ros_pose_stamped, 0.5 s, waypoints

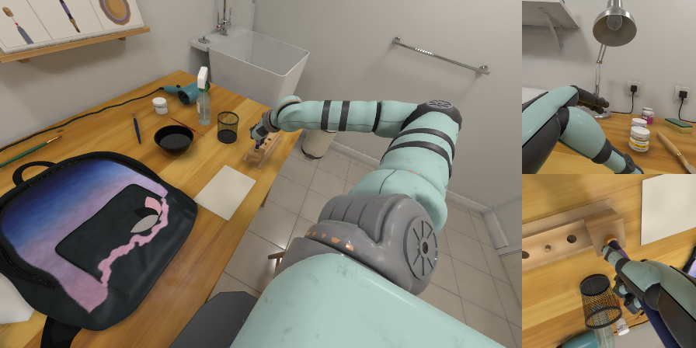R 436 -554 127, 73 -60 -33, 16 61 -78, 0, tips 58 77 68, 19 43 55, 4 39 47. L 341 449 119, 74 -52 -43, -67 -62 -41, 81, tips 13 10 103, 18 -89 104, 3 -89 105. Base. Head -55 43. Camera 151 -69 532, 26 -60 -76, -80 -57 18
right_pose: {position: {x: 0.4364, y: -0.5536, z: 0.1266}, orientation: {x: -0.112, y: 0.806, z: -0.429, w: 0.392}}
right_gripper: {position: 0.0000}
right_thumb: {thumb_x: 0.0583, thumb_y: 0.0774, thumb_z: 0.0678}
right_index: {index_x: 0.0191, index_y: 0.0433, index_z: 0.0550}
right_middle: {middle_x: 0.0040, middle_y: 0.0388, middle_z: 0.0471}
left_pose: {position: {x: 0.3413, y: 0.4487, z: 0.1192}, orientation: {x: 0.725, y: -0.436, z: 0.532, w: 0.038}}
left_gripper: {position: 0.0806}
left_thumb: {thumb_x: 0.0127, thumb_y: 0.0103, thumb_z: 0.1033}
left_index: {index_x: 0.0178, index_y: -0.0890, index_z: 0.1043}
left_middle: {middle_x: 0.0034, middle_y: -0.0895, middle_z: 0.1053}
base: {forward: 0.0000, left: 0.0000, turn_left: 0.000}
head: {pan: -0.960, tilt: 0.749}

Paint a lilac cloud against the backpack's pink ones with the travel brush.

right_pose: {position: {x: 0.4364, y: -0.5536, z: 0.1306}, orientation: {x: -0.111, y: 0.807, z: -0.428, w: 0.392}}
right_thumb: {thumb_x: 0.0552, thumb_y: 0.0791, thumb_z: 0.0674}
right_index: {index_x: 0.0191, index_y: 0.0434, index_z: 0.0523}
right_middle: {middle_x: 0.0040, middle_y: 0.0414, middle_z: 0.0446}
left_pose: {position: {x: 0.3409, y: 0.4489, z: 0.1191}, orientation: {x: 0.724, y: -0.436, z: 0.533, w: 0.039}}
base: {forward: 0.0009, left: 0.0000, turn_left: 0.000}
head: {pan: -0.959, tilt: 0.748}
